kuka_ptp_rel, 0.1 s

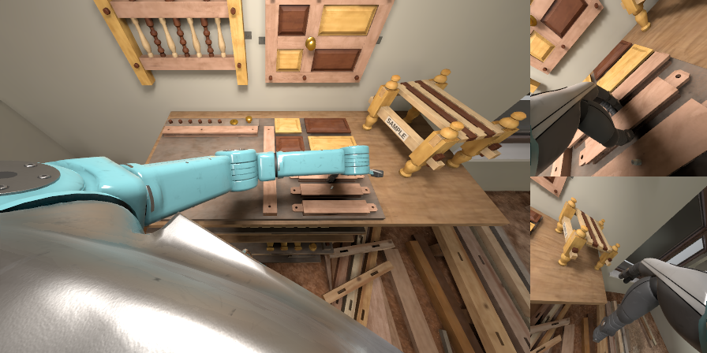R joints 73 90 -62 121 61 -57 45, 471 -423 286, 21 -2 -98, 97 -10 21, 96, tips 15 -12 123, 21 106 124, 4 106 125. L joints 56 0 -67 68 9 -92 87, 550 24 44, 0 0 -100, -87 -49 0, 39, tips 15 -21 124, 21 -75 125, 4 -76 125. Torso joints 382. Base. Head 30 55. Camera 107 35 568, 50 28 -82, 49 -87 0

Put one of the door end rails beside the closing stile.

L: PTP_REL {A1 0.61, A2 0.64, A3 0.60, A4 1.86, A5 0.56, A6 -1.41, A7 -0.99}
L: GRIP(24.3)
L: SET_thumb({thumb_x 0.1, thumb_y -3.2, thumb_z -1.3})
L: SET_index({index_x 0.3, index_y 3.6, index_z -1.5})
L: SET_middle({middle_x -0.3, middle_y 3.5, middle_z -0.6})
